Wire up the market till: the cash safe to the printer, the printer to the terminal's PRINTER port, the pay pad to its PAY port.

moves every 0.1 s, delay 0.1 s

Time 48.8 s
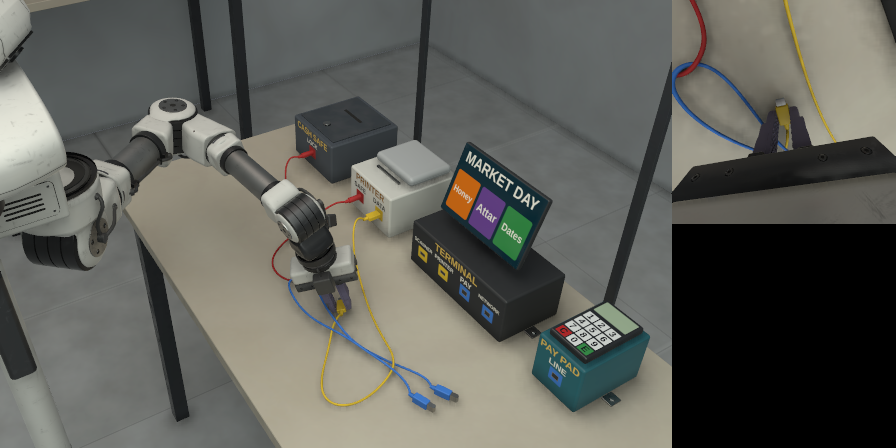C539 R498756509525596510597476498017e421693567

R503507500505499518483
R502506500503499511500
hold
hold
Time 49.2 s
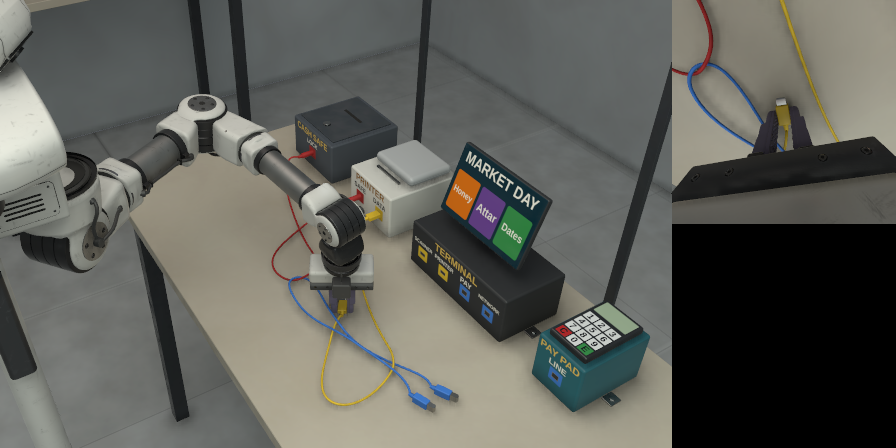C539 R498757509500599517600501498018e435689561

hold
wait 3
R502495501
R504484500500501499500e501494499
R511470498500507500500e504488497
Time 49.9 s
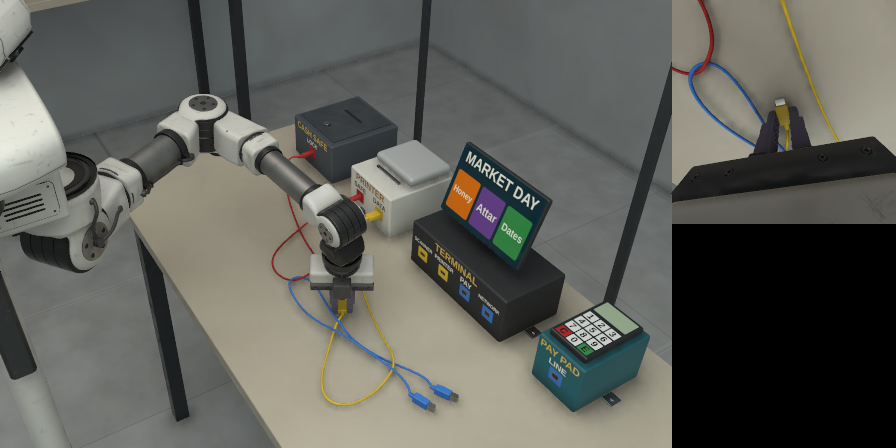C539 R498757509500598517600500498016e435689561

R520464496500514500500
R530472494499522501500
R537482493499527501500
R540490492499529500500
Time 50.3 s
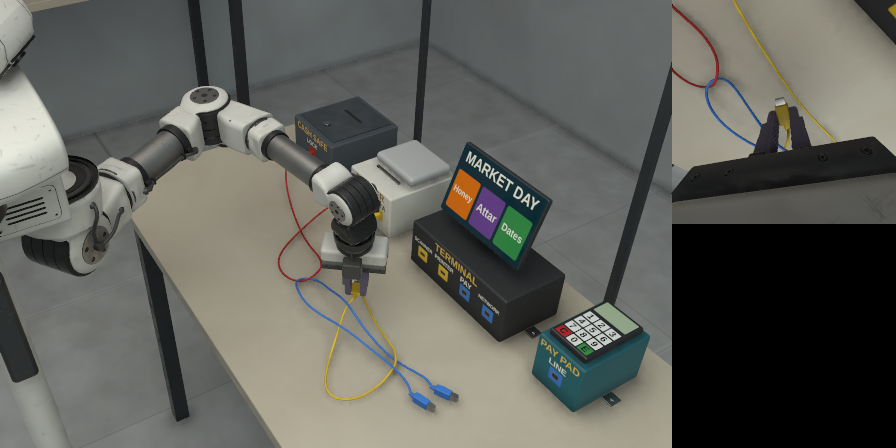C539 R506744507503599516598500479016e439683559

R541491492500529500500
R542493493500529500500
R543495494500529500500
R542498495499527500500
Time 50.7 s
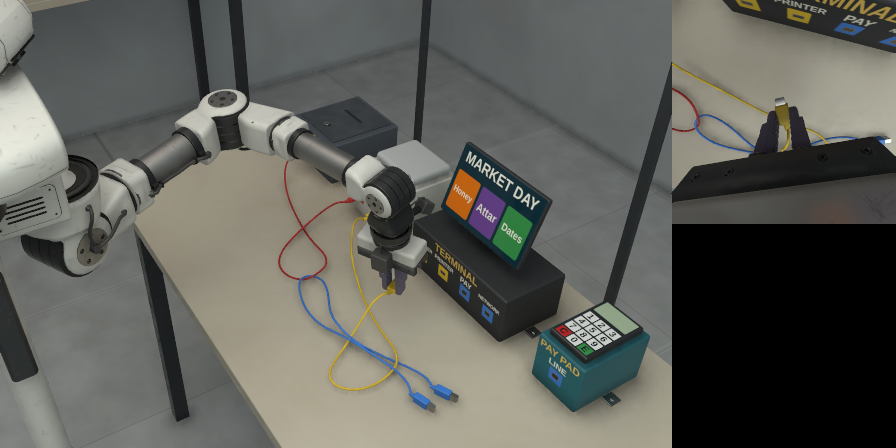C539 R523741504508599513581501441016e448682552

R538500496500524500500
R530502497500519500500
R520502498500513500500
R510501500
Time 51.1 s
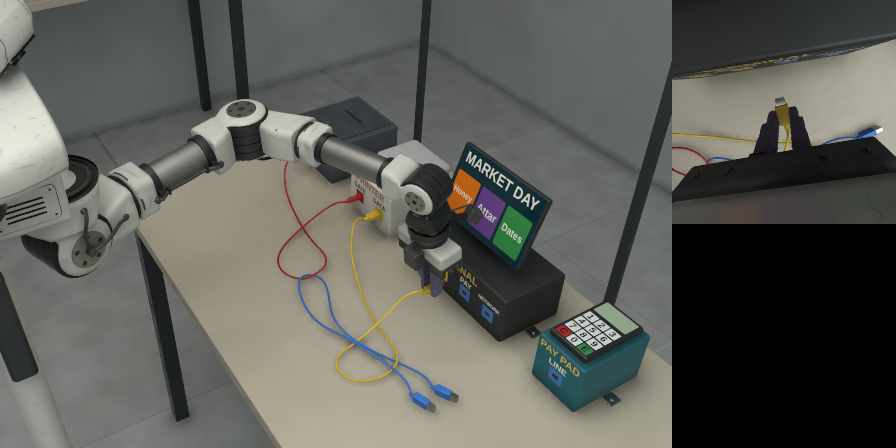C539 R539740503511599509556501417016e457684545

R503500500500502499500
hold
hold
hold
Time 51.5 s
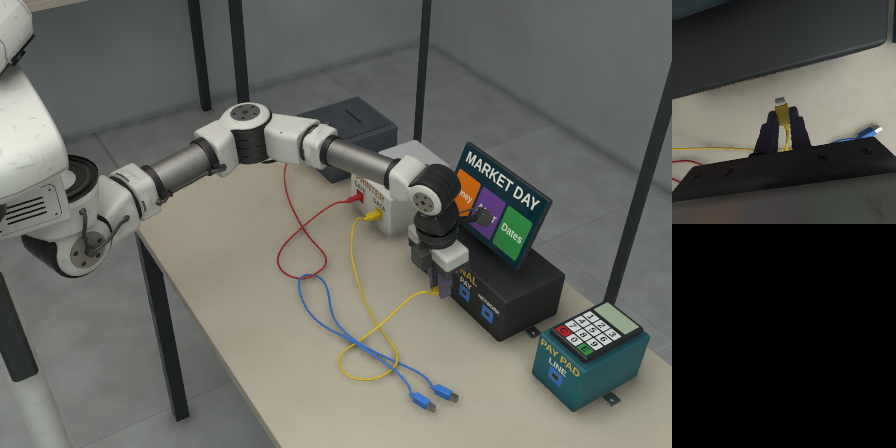C539 R542741502512599508551501414016e458684544

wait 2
R498505508
R495509518
R493514528
R492516532500500501500
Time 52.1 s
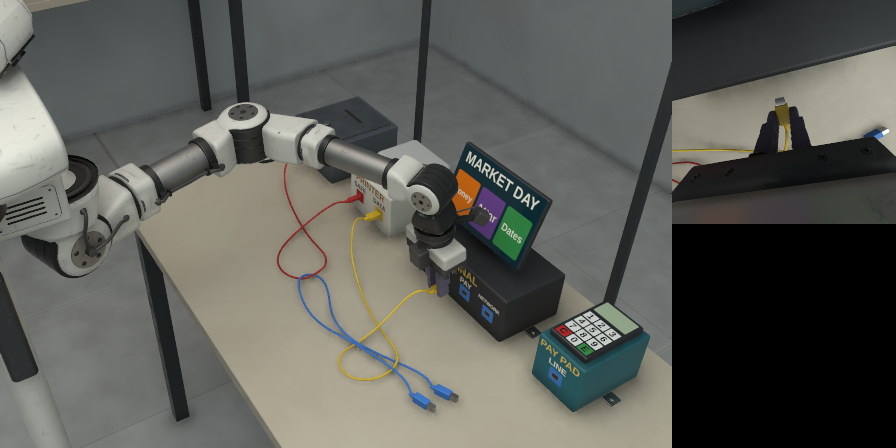C539 R541743506512599508551501414016e456685546

R496514530
R502510523
R506505514
R508501508
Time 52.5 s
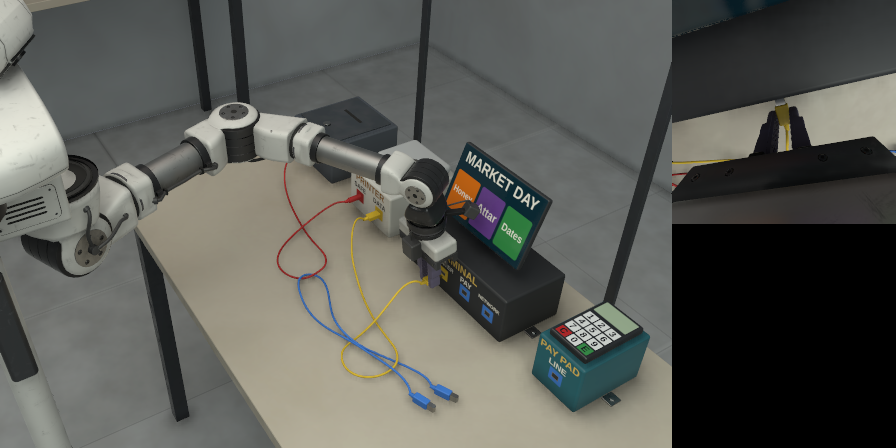C539 R539748518511599508551501414016e451688550

R511499506
R513500508
R512500507
hold
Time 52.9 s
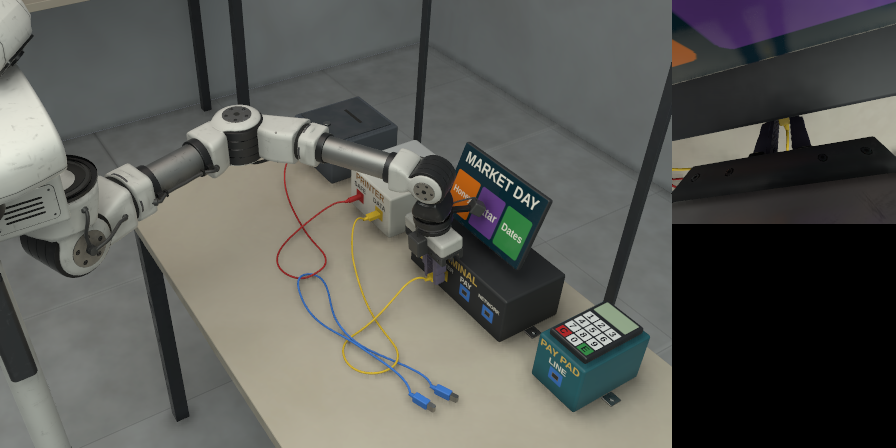C539 R542748520509599507551501414016e453688548

hold
R502500502
R498500499
R497500499
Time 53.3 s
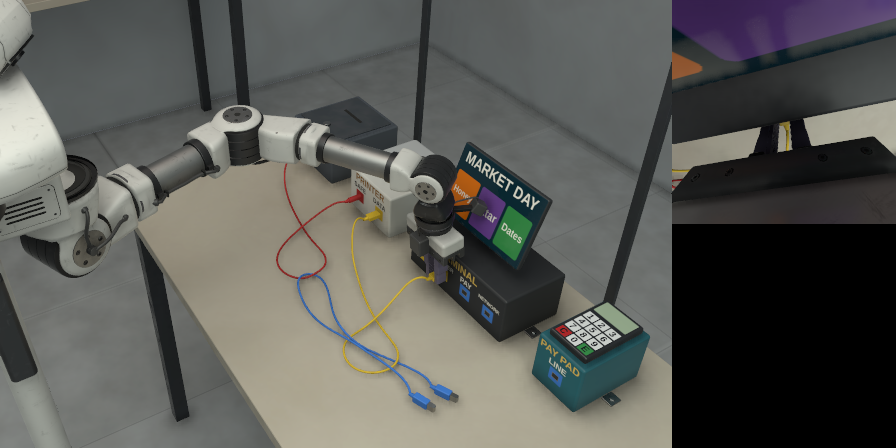C539 R542748520510599507551501414016e453688548

hold
hold
R498500499500500501514
hold
hold
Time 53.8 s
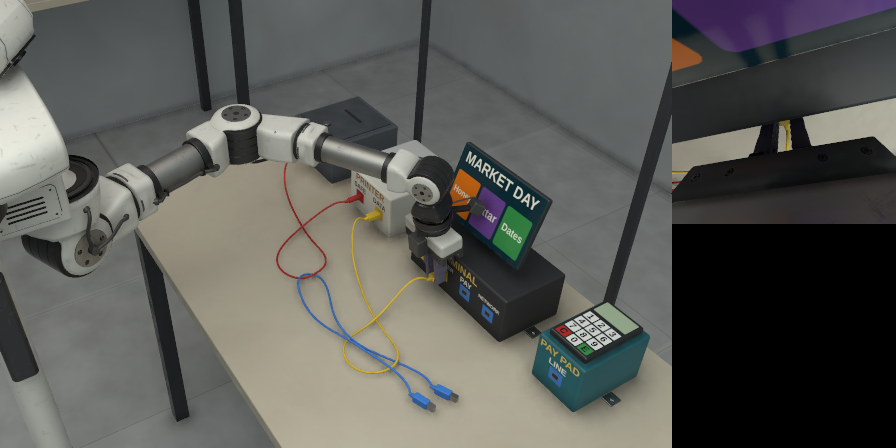C539 R542748520512599508551501414016e452688549

hold
hold
hold
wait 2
R497491498
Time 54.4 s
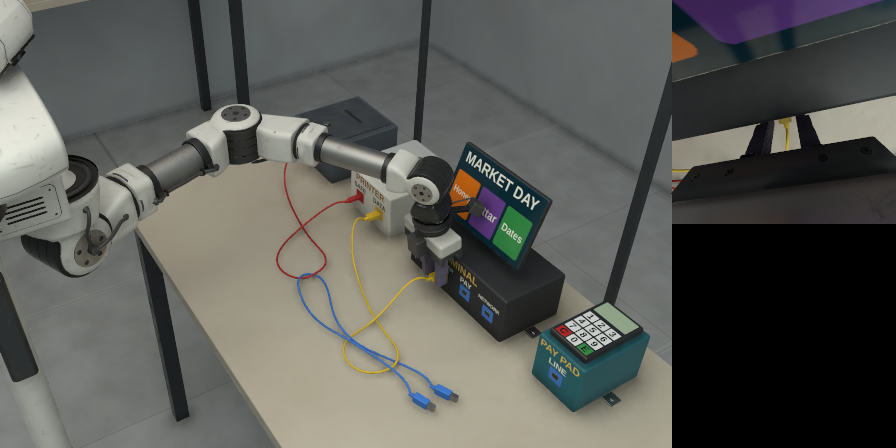C539 R541748520511599508551501414030e452688549

R494481495500501500500
R490473485501505501500
R487472474503511502487
R488483461506518503500e510489490
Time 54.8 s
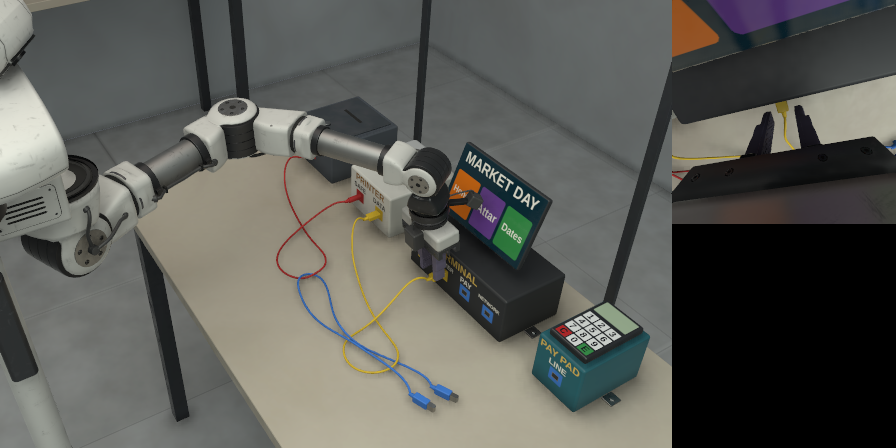C539 R539742517511599508549502413030e451684550

R491496454508523504500
R493505449508526504500
R494506449509527503500
R494504449509527502500
